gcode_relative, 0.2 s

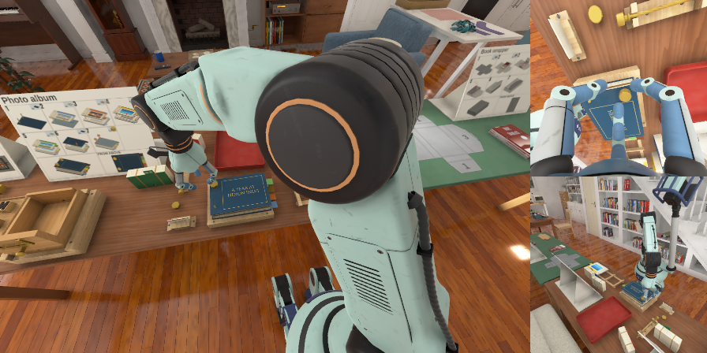R 394 342 954, -1 -1 -100, 72 -69 0, 40, tips 0 -28 146, 24 14 146, -25 14 147. Base. Head -10 55. Camera 49 198 1421, 57 -10 -82, -17 -98 0

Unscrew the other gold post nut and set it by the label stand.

G91 G1 X1.8 Y-11.4 Z0.0 A0.0 B-0.5 C-23.6 S39.7
